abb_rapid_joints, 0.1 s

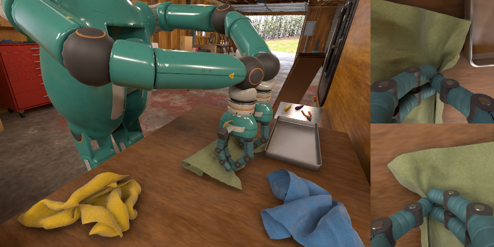R joints 76 28 -64 66 73 -86 -123, 538 -76 831, -1 0 -100, -100 10 1, 0, tips 0 -8 146, 12 3 147, -12 3 147. L joints 98 23 -105 57 -70 64 43, 552 43 832, 0 -1 -100, 99 -10 0, 0, tips 0 6 146, 12 -3 146, -12 -3 147. Torso joints 483. Base. Camera 655 -511 1138, -47 78 -41, 85 53 3
T_ROB_R: MoveAbsJ [76.0,27.8,-64.4,66.1,72.6,-86.4,-123.3], vmax, fine, tool0;
T_ROB_R: g_MoveTo 0.0;
T_ROB_R: Set_thumb [0.0,-8.0,145.6];
T_ROB_R: Set_index [11.5,3.2,147.1];
T_ROB_R: Set_middle [-11.5,3.4,147.0];
T_ROB_L: MoveAbsJ [97.7,23.2,-105.3,57.5,-70.0,63.6,42.9], vmax, fine, tool0;
T_ROB_L: g_MoveTo 0.0;
T_ROB_L: Set_thumb [0.0,6.2,145.5];
T_ROB_L: Set_index [11.5,-3.3,146.4];
T_ROB_L: Set_middle [-11.5,-2.8,146.8];
Set_torso [483.1];
Set_base [0.0,0.0,0.0];

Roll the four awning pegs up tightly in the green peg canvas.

T_ROB_R: MoveAbsJ [77.0,29.0,-63.6,69.0,73.2,-88.9,-120.0], vmax, fine, tool0;
T_ROB_R: Set_thumb [0.0,21.1,126.9];
T_ROB_R: Set_index [11.5,-20.9,133.3];
T_ROB_R: Set_middle [-11.5,-20.0,133.2];
T_ROB_L: MoveAbsJ [99.5,25.4,-104.8,60.8,-69.9,64.5,42.7], vmax, fine, tool0;
T_ROB_L: Set_thumb [0.0,-22.9,127.1];
T_ROB_L: Set_index [11.5,18.8,133.9];
T_ROB_L: Set_middle [-11.5,20.4,133.2];
